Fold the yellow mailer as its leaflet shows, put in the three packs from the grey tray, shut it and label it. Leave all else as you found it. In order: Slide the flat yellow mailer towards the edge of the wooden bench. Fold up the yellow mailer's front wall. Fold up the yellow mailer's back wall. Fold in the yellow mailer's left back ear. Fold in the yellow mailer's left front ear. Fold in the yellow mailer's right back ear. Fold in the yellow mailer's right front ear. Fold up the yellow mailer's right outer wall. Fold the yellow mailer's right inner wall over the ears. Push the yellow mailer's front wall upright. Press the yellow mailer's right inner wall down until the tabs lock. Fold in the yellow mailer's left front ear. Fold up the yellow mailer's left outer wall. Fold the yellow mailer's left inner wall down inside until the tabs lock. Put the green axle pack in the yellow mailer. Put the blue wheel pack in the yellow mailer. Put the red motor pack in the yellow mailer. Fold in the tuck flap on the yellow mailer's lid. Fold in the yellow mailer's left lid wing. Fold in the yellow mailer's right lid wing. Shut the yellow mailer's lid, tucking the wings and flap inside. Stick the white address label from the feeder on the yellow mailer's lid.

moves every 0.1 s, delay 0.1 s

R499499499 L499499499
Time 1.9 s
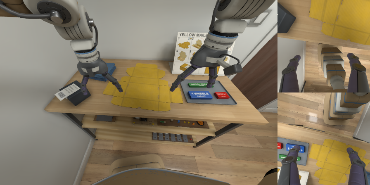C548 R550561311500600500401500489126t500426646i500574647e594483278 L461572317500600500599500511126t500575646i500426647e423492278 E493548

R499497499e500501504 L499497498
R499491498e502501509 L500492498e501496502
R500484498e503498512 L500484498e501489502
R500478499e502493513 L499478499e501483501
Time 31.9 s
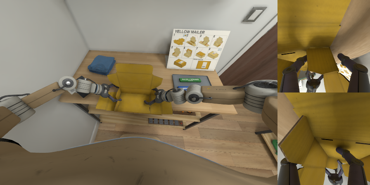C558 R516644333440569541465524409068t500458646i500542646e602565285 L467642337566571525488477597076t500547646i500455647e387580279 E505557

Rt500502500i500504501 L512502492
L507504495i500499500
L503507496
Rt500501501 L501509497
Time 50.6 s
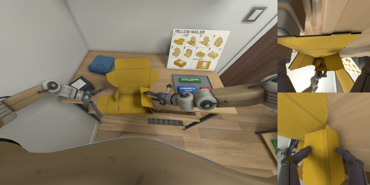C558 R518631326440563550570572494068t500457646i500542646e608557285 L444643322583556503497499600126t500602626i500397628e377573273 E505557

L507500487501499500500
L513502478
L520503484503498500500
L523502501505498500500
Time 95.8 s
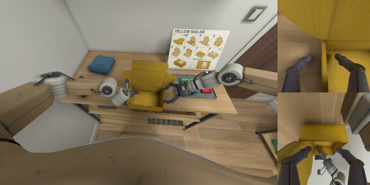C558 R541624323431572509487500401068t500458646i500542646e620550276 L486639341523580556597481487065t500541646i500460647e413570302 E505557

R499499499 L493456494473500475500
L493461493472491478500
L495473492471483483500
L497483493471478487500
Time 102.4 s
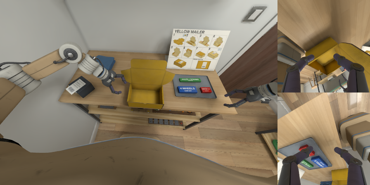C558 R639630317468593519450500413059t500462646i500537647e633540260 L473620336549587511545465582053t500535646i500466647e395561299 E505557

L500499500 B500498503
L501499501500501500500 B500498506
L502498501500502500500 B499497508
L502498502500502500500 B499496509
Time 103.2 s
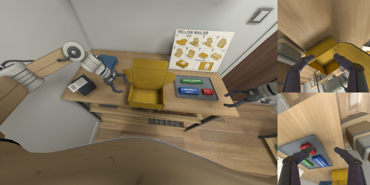C558 R639630317468593519450500413059t500462646i500537647e634540260 L476621338549587508548465580053t500535646i500466647e399560300 E505557

L506499504501504500500 B499493517
L506499504500504500500 B499493519
L507498504500504500500 B499492520
L507498504500504500500 B498491521
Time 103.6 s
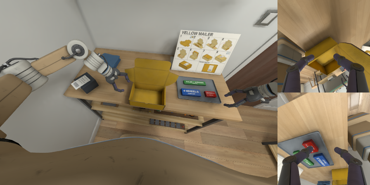C558 R639630317468593519450500413059t500462646i500537647e633540261 L479620340550587505553465577053t500535646i500466647e403559303 E505557

L508499504501504500500 B498491522
L509498504501504500500 B498491523
L509499505500505500500 B499490524
L509499505500505500500 B498490525
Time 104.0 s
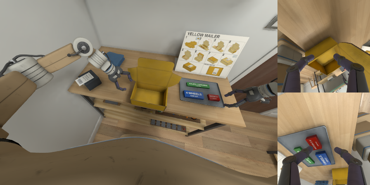C558 R639630317468593519450500413059t500462646i500537647e634540261 L482620342550587503557465574053t500535646i500466647e408557305 E505557

R499498499 L510499505500505500500 B498490525
L509498504500505500500 B498490525
L509498504500505500500 B499489526
L510498504501505500500 B498490526
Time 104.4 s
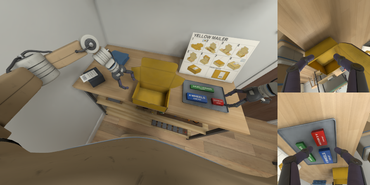C558 R639630317468593519450500413059t500462646i500537647e634540261 L487620345550587499563465570053t500535646i500466647e415555307 E505557

L511499503500505500500 B498490526
L510499503500505500500 B498490526
L510499503500505500500 B499489525
L509499503501505500500 B499490525
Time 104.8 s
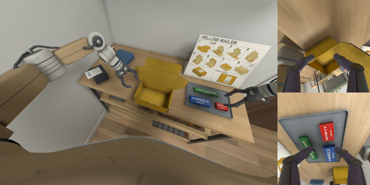C558 R639630317468593519450500413059t500462646i500537647e634540261 L491621347549587495568465565053t500535646i500466647e423552309 E505557

L510498503501505500500 B498490524
L509499502500504500500 B498491523
L509498501500504499500 B498491522
L508498500500504499500 B499491522
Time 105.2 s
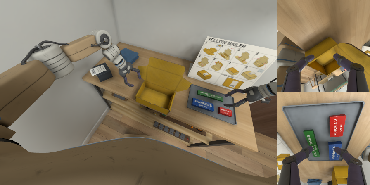C558 R639630317468593519450500413059t500462646i500537647e633540260 L496621348549587492572465560053t500535646i500466647e431549310 E505557

L507498501500504500500 B499492520
L507499500500504500500 B499492519
L507499499501503500500 B499493517
L506498499501503500500 B499494516
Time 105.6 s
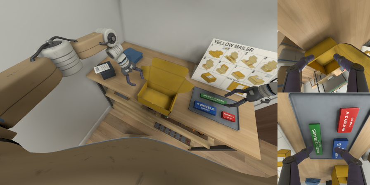C558 R639630317468593519450500413059t500462646i500537647e633540260 L499621349549587489575465556053t500535646i500466647e440547310 E505557

L505498499500503500500 B499494514
L504498499500502500500 B499495513
L504498498501502500500 B499496511
L502498497 B499496509
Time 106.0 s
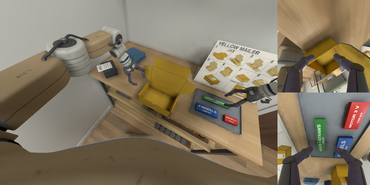C558 R638630317468593519450500413059t500462646i500537647e633540260 L502621350548587487577465553053t500535646i500466647e449545308 E505557

L500498497500501500500 B499497507
L500498497500501500500 B499498505
B500499503
L499499496
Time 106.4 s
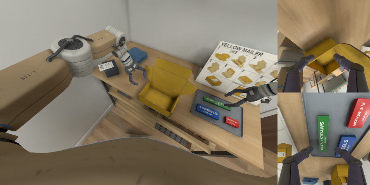C558 R638630317468593519450500413059t500462646i500537647e633539260 L503620350548587487578465551053t500535646i500466647e452544308 E505557

hold
hold
hold
R493516502t500505500i500495500 L498498496
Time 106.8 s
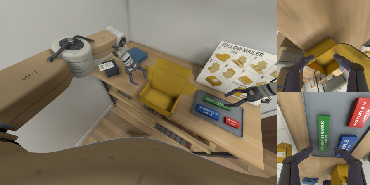C558 R638630317468593519450500413059t500462646i500537647e633540259 L503621350548587487578465551053t500535646i500466647e452544308 E505557

R489533505500499500500
R491536504t500505500i500495500
R496526501t500505500i500495500
R498516498t500505500i500495500
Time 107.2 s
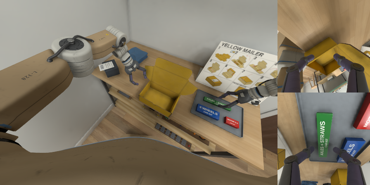C558 R636642318467593518451499413049t500467646i500533647e629548265 L503621350548587487578465551053t500535646i500466647e452544308 E505557

R499507497t500505500i500495500
Rt500505500i500495500
Rt500505500i500495500
R498498499t500505500i500495500
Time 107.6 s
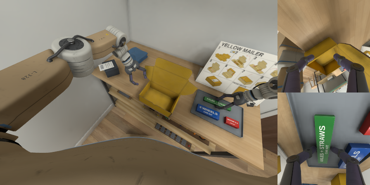C558 R636645318467593518451500413038t500473646i500527647e628549265 L503620350548587487578465551053t500535646i500466647e452544308 E505557

Rt500505500i500495500
Rt500502500i500498500
R498497499t500503499i500495499
R498491498t500506498i500489497
R498483498i500490497
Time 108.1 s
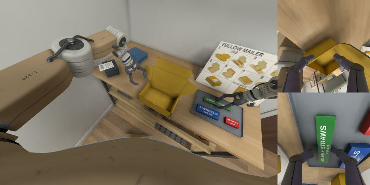C558 R636645319467593518451500413032t500477646i500525647e629549265 L503621350548587487578465551053t500535646i500466647e452544308 E505557

R499469498t500503499i500494498
R499461498
R498471498t500504498
Rt500505498i500493498
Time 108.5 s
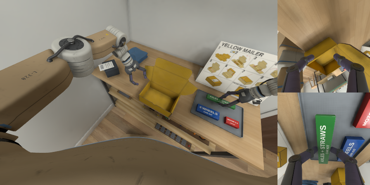C558 R636633318468593519451501413031t500476646i500524646e632541261 L503620350548587487578465551053t500535646i500466647e452544308 E505557

Rt500504499i500494499
Rt500505499i500493498
Rt500506499i500491498
Rt500507498i500490497
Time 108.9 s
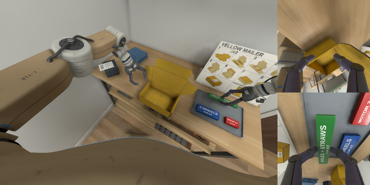C558 R636632318468593518451500413031t500477646i500524647e632541261 L503621350548587487578465551053t500535646i500466647e452544308 E505557

R498497498t500507498i500489497
R497497498t500508497i500487496
hold
Rt500509497
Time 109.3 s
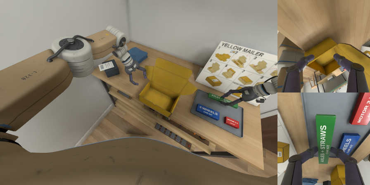C558 R636632318468593518451500413030t500477645i500524646e632541261 L503621350548587487578465551053t500535646i500466647e452544308 E505557

Ri500487496
hold
R484496494
R460492487500501500500
R441487481500502500500
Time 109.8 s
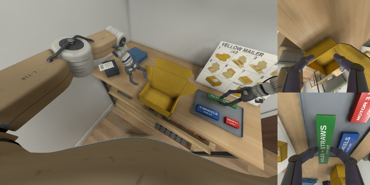C558 R629631316468593518450500413030t500477645i500524646e635540255 L503621350548587486578465551053t500535646i500466647e452544308 E505557

R435485479500502500500
R433486479500502500500
R434487480500502501500
R434487480500502501500
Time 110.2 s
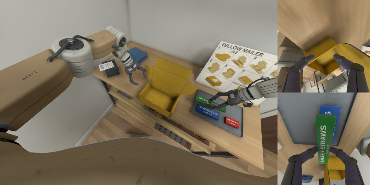C558 R603626309469593520448501415030t500477645i500524646e638539246 L503621350548587486578465551053t500535646i500466647e452544308 E505557

R434487480500502501500
R433488483500502501500
R433489489t500507499i500488497
R435493503500501501500t500504499i500493498
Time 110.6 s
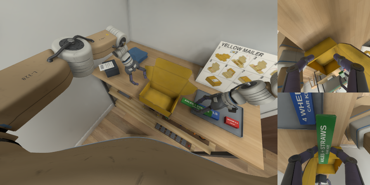C558 R576622303469593521445501416030t500477646i500524646e636540254 L503620350548587487578465551053t500535646i500466647e452544308 E505557

R439498520i500494499
R441500532t500504499e458503560
R443501536
R443504537t500505499i500491498
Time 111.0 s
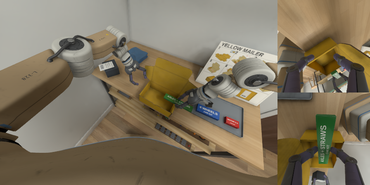C558 R552622314469593521445500417031t500477646i500524647e620542278 L504620350548587487578465551053t500535646i500466647e452544308 E505557

R446510535t500506498i500490497
R457524528t500508498i500489497
R475545517i500488496
R491550506t500509497i500487496
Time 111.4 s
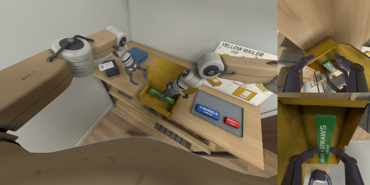C558 R535632326469593520445500417030t500477646i500524647e603549289 L504620350548587487578465551053t500535646i500466647e453544307 E505557

R499539500e491522499
R502522499
R502512499
R501505499t500507498i500489497
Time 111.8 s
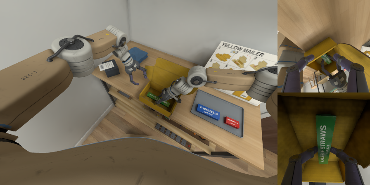C558 R534644327469593521445500417030t500477646i500524646e600556289 L504620350548587487578465551053t500535646i500466647e452544308 E505557

Rt500504499i500493498
R500499499i500494498
Rt500504499
hold
hold
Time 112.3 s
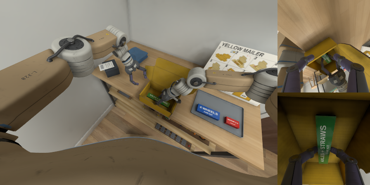C558 R534645327469593521445500417031t500477646i500524646e600556289 L504620350548587487578465551053t500535646i500466647e452544308 E505557

hold
R501499499
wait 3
R499497499t500502499i500497499
R499491499t500501500i500499500
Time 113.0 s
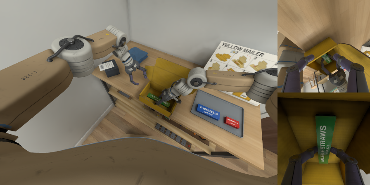C558 R535645327469593521445500417031t500477646i500524646e600556289 L504620350548587487578465551053t500535646i500466647e452544308 E505557

R499470499t500498500i500502500
R502450497t500496500i500504500
R513445489t500488500i500511500
R527455480t500477500i500522500
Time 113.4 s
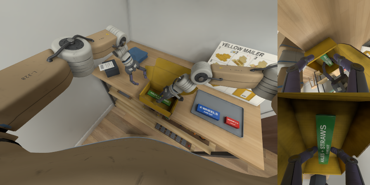C558 R536632326469592522445501417037t500474646i500527647e605547288 L504620350548587486578465551053t500535646i500466647e453544308 E505557

R541471471
R548486465
R553494461
R552495462e543492451
